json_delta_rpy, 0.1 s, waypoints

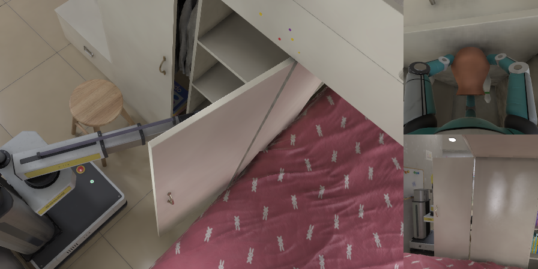R 843 -357 563, 53 -7 -85, 53 80 27, 66, tips 0 -42 146, 36 20 147, -34 20 147. Camera 64 -782 2356, 34 22 -91, 69 -72 9

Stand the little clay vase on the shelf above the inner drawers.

{"arm": {"position": {"x": 0.0, "y": -0.2, "z": -2.4}, "grip": 0.37, "thumb": {"thumb_x": 0.0, "thumb_y": 10.7, "thumb_z": -2.5}, "index": {"index_x": -14.1, "index_y": -7.6, "index_z": -3.8}, "middle": {"middle_x": 13.0, "middle_y": -9.0, "middle_z": -4.0}}}
